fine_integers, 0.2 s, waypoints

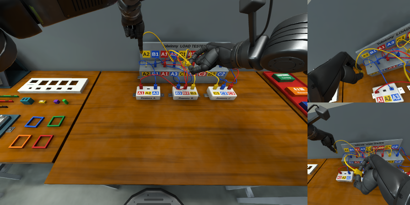R 531 -114 216, 15 69 -71, 98 -20 1, 5, tips 18 33 106, 18 60 108, 7 45 63, -10 43 56, -22 42 51. L 689 54 219, 1 -6 -100, -99 -16 0, 0, tips 14 -36 125, 16 -54 126, 6 -45 63, -10 -42 56, -22 -42 51. Base. Head 0 36. Camera 198 -1 428, 65 0 -76, 0 -100 0
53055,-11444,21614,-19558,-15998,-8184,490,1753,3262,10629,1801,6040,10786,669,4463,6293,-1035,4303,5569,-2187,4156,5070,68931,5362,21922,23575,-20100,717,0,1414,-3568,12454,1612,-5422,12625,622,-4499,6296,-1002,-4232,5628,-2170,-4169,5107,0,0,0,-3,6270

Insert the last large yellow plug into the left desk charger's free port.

53113,-13246,20198,-18768,-16652,-7850,0,1871,4237,10187,1976,5065,10260,668,4465,6285,-1071,4251,5609,-2141,4155,5075,73357,4361,18729,22892,-20761,1085,45,1621,-4851,12062,1913,-3919,12066,622,-4427,6259,-1050,-4184,5677,-2105,-4089,5171,-9,3,-1,-30,6266
